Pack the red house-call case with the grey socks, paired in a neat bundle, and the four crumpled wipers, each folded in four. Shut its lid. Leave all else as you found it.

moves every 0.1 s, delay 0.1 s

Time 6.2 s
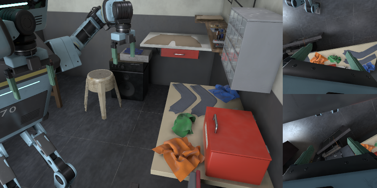C529 R415581399500600499560500580110e383542331 L481584481499600500560500580110e443546546

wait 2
B501503502
B503506503
B505510505
B507512506
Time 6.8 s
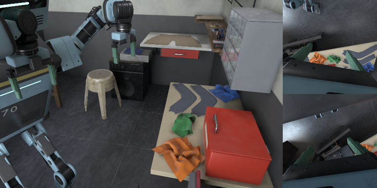C529 R417581400500600500559500581110e386542333 L482584483499600500559500581110e444546548

B508515508
B509518510
B510521511
B511523512
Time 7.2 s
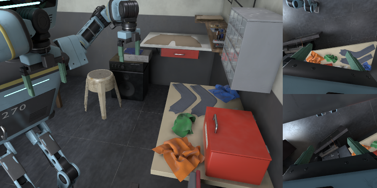C529 R426581406500600500557500582110e397542337 L489584490499600500557500582110e449546554

B512526513
B514528515
B515530516
B516532517
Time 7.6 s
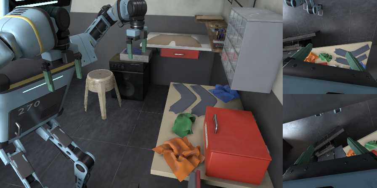C529 R439581415500600500553500585110e413542345 L498584503499600500553500585110e455546564

B516533518
B517535519
B518537519
B519538520
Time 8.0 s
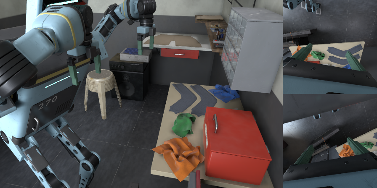C529 R455581428500600500548500588110e433542357 L510584518499600500548500587110e463546577

B519539521
B519540521
B519540521
B519540521
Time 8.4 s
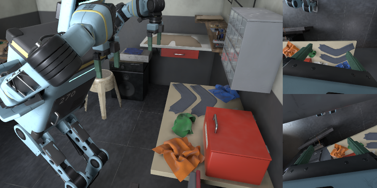C529 R473581444500600499543500590110e455542371 L522584537499600500543501590110e471546593

B520540521
B520540521
B519539521
B519539521
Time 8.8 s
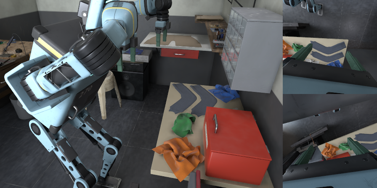C529 R490581460500600499537500593110e477542386 L532584557499600500537501593110e478546609

B519538520
B518537519
B517536519
B516534518
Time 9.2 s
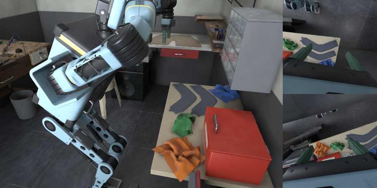C529 R504581477500600500531500595110e496542402 L541584575499600500531501595110e484546625

B516532517
B515530516
B514528515
B513526514
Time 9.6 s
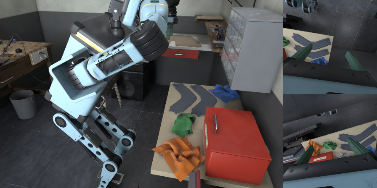C529 R515581491500600500527500596110e510542416 L547584591499600500527501596110e488546638

B511523512
B510521511
B509518510
B508515508
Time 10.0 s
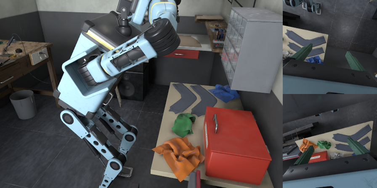C529 R523581501500600500523500597110e520542426 L551584603499600500523501597110e490546647

B506512506
B505510505
B503507504
hold
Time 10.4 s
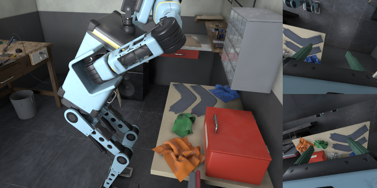C529 R526581506500600500522500598110e525542431 L553584608499600500522501598110e492546651

hold
hold
hold
hold
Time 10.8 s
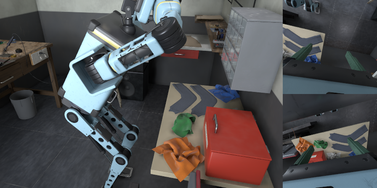C529 R526581506500600500522500598110e525542431 L553584608499600500522500598110e491546651

hold
hold
hold
R505502492500504499460
R511504483500509497460
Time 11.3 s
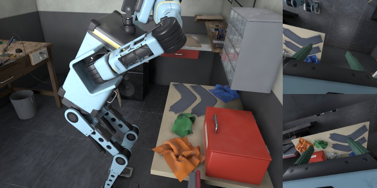C529 R526581506501600500522500598110e525543430 L553584608499600500522500598110e491546651

R517507473501513496460
R521508467501516495460
R522509464500517495462
R522508464500518495500
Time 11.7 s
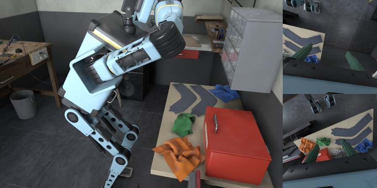C529 R534584493507600500542497591057e521546417 L553584608499600500522501598110e492546651

R522508464500518495500e485506471
R522508464500517495500e484506472
R522509464500517494500e484507474
R522509465501518494500
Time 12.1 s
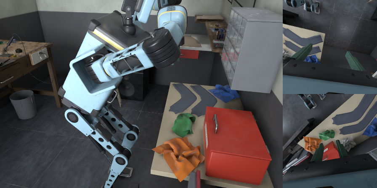C529 R543588478514599498564493577040e514549405 L553584608499600500522501598110e492546651

R519511468502517494500
R517513470504516493500
R515514471505516492500
R514514472505516492500
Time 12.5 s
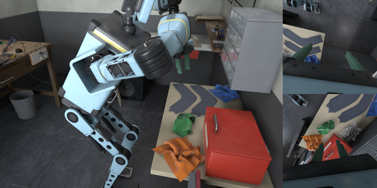C529 R551593464523597497580483558040e507555395 L553584608499600500522501598110e492546651

R514515472504516493500
R515515472504516493500
R515514471505516492500
R515514471505516492500e481512484
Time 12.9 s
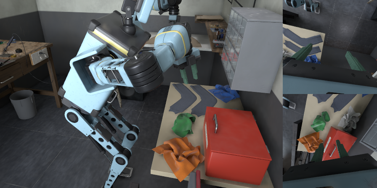C529 R557599452533594497589470536040e500562387 L553584608499600500522501598110e492546651

R515514471505516492500
R515514471505516492500
R514514471504516493500
R514514471504516493500
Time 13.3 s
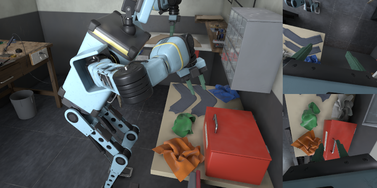C529 R563605439543590495590458511040e493568381 L553584608499600500522501598110e491546651

R515514471505516492500
R514514471505516492500
R511511477504513494500
R507507485502508496500
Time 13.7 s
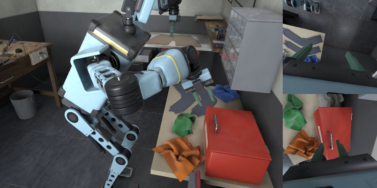C529 R569611426550586490585449487040e487573378 L553584608499600500522501598110e491546651

R504504493501504498500
hold
hold
hold
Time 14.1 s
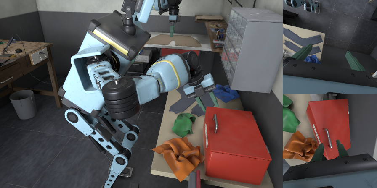C529 R571613424552585488583447482040e487574377 L553584608499600500522500598110e491546651

R503505499
R507512497e501501500
R510519496
R512522495
R513525495
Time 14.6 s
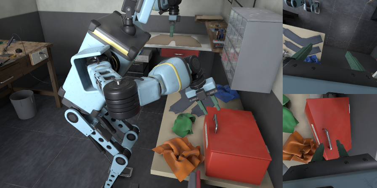C529 R574619422552585488583447482040e488576378 L553584608499600500522500598110e492546651

R513524495
R511519496
R507513498
R503506499
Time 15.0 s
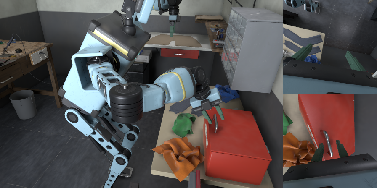C529 R579628420552585488583447482040e491580379 L553584608499600500522500598110e492546651

R501502500
hold
R500500500
R500500500500500500497
hold
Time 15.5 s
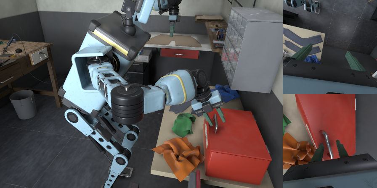C529 R579629420552585488583447482039e491580379 L553584608499600500522500598110e492546651

R500500500500500500497
hold
R500500500500500500497
hold
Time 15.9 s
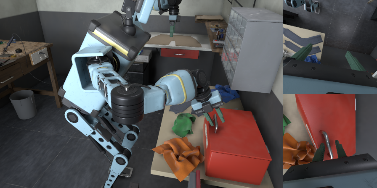C529 R579629420552585488583447482031e491580379 L553584608499600500522500598110e492546651

R500500500500500500497
hold
R500500500500500500497
hold
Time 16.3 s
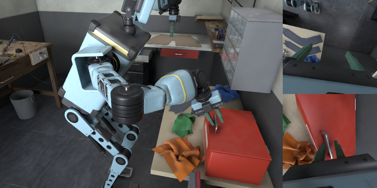C529 R579629420552585488583447482025e491580379 L553584608499600500522500598110e492546651

R500500500500500500497
hold
R500500500500500500497
hold
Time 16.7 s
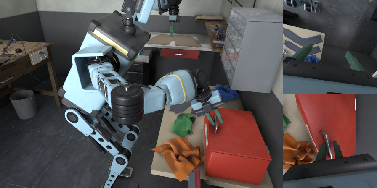C529 R579629420552585488583447482019e491580379 L553584608499600500522500598110e492546651

R500500500500500500497
hold
R500500500500500500497
hold
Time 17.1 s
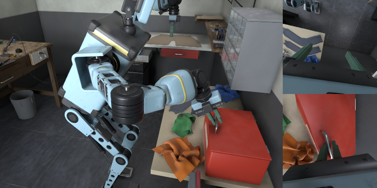C529 R579629420552585488583447482014e491580379 L553584608499600500522500598110e492546651

R500500500500500500497
hold
R501499500500500500497
hold
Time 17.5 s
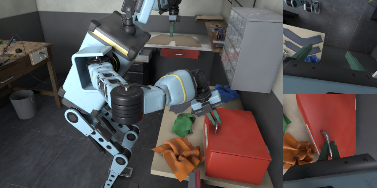C529 R579629420552585488583447482010e491580379 L553584608499600500522500598110e492546651

hold
hold
R503493499
R505485499
R508478499
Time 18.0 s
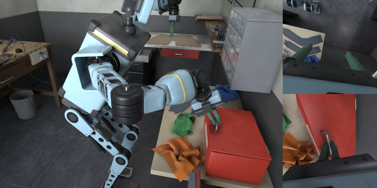C529 R579627420551585489583447482010e491579379 L553584608499600500522500598110e492546651

R510474498
R512472498e505487504
R514473497e508486506
R516474497
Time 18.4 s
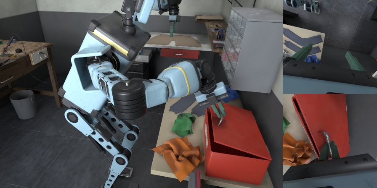C529 R583617419551585488583447481010e494574381 L553583608499600500522500598110e491546651

R516476497
R514481498
R510486498
R505493499
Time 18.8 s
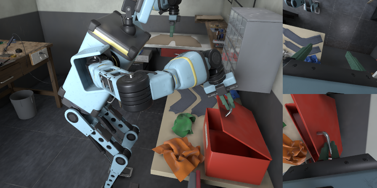C529 R589608418551585488583447481010e497571383 L553584608499600500522500598110e492546651

R502497500
hold
hold
R500499501500499499511
hold
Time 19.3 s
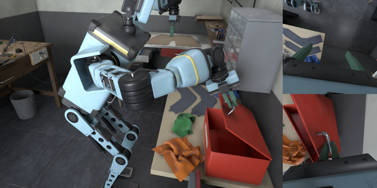C529 R590607418552585488583447482011e498571383 L553584608499600500522500598110e491546651

R500500500
hold
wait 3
L502502501
L504505502499499499500
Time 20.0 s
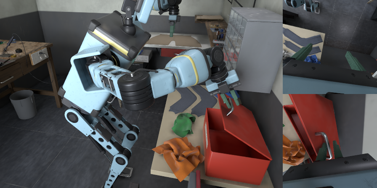C529 R590607418552585489583447482021e497571383 L553584608499600500522500598110e492546651

L507508503498497497500
L510511503497496496500
L512514504497496496500
L515518504497496495500e505520508
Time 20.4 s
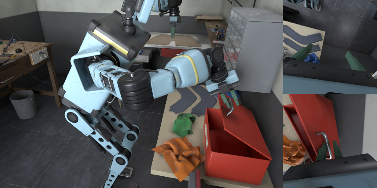C529 R590607418552585489583447482021e497571383 L556588609503600496518503598110e492551654

L519521502496496494500e507524509
L521524500495495493500e508528509
L524526497495495493500e510529508
L526528492494496492500e513530506
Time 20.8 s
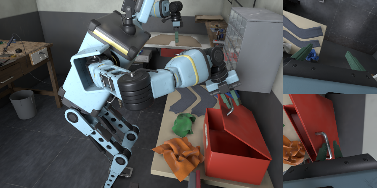C529 R590607418552585489583447482021e497571383 L564597610513599491511508599110e496563657

L528529487494497491500e516532504
L530528481494498491500e520533502
L531528474494499490500e524532499
L532526466494501489500
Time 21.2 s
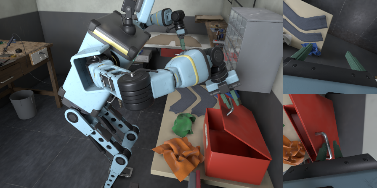C529 R590607418552585489583447482021e497571383 L577610603525595483509516598110e505577658

L531523459494503489500
L530520452493504489500e533527490
L528515444493506487500e534520486
L524509438494508486500e536516482
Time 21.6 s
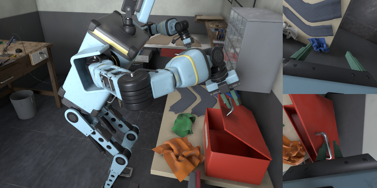C529 R590607418552585489583447482021e497571383 L590619584539588472517523596110e519589654

L518506433494510486500e537515479
L514501429494511486500e538511476
L507497427494512486500e538505473
L500494427495514486500e535500474
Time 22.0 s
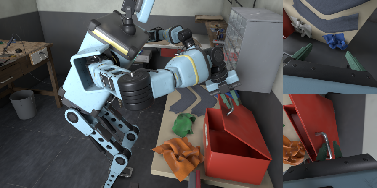C529 R590607418552585489583447482021e497571383 L597621555550576458536526590110e535594643

L493493428495516486500e533496472
L487492432495516486500e530493471
L481492436496516487500e528489470
L476493440497517488500e525488471
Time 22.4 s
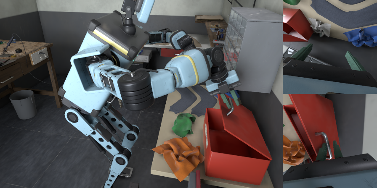C529 R590607418552585489583447482021e497571383 L593618524553561442560522577110e549591630

L474495447498517489500e522486471
L472497454499516490500e519484473
L472499461500515491500e516484475
L473500468500514492500e512484477
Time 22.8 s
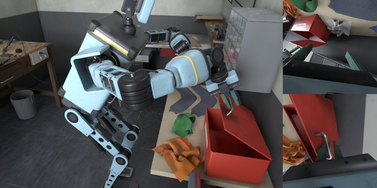C529 R590607418552585489583447482021e497571383 L581616502546552428579512560110e557584618

L474502473500513493500e509486480
L477502479501511495500e507486482
L481503483501510496500e506488486
L485505488501508497500e504491488
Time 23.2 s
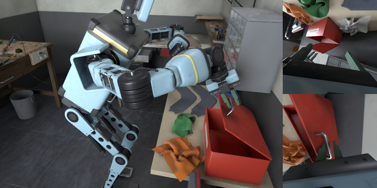C529 R590607418552584489583447482021e497571383 L571617492537549421590503544110e561578610

L489502492501505497500e503493491
L493501495500503498500e502495495
Le501499498
L500498500
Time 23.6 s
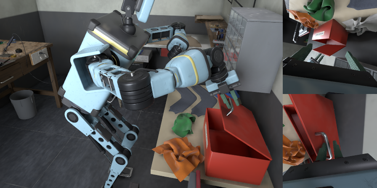C529 R590607418552585489583447482021e497571383 L567619488533548419593500538110e562576608

hold
hold
L507504496499501500460
L514508491497501499460
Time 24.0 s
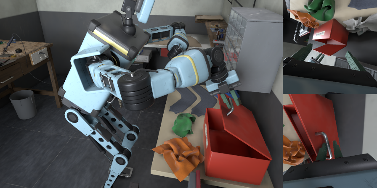C529 R590607418552585489583447482021e497571383 L568619488533547418593500537104e562577608

L521512487495501498460
L526514484494502498460
L528516483494502498460
L528515483494501497460
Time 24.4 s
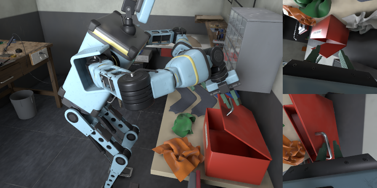C529 R590607418552585489583447482021e497571383 L578625481532540414594501535047e563587604

L528516483494501497460
L527515482494502498468
L526516480495501498500
L525516479496500498500
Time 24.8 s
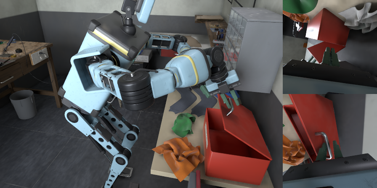C529 R590607418552585489583447482021e497571383 L590632473531532410594500533000e564598598

L524516478497501499500
L524516478497501499500
L524516478
L522516479498500499500
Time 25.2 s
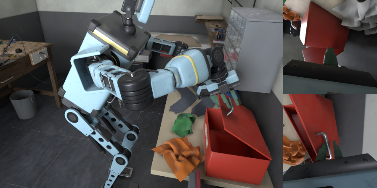C529 R590607418552585489583447482021e497571383 L600639463531527409595500532000e565606586

L518512483498500499500
L512509488
L506504491499500500500
L501501492
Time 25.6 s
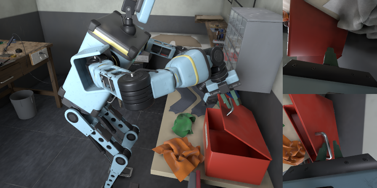C529 R590607418552585489583447482021e497571383 L606643457530525408595500531000e564610578

L499500492
L498500492
R500500497 L498500493
R499500494 L497500491
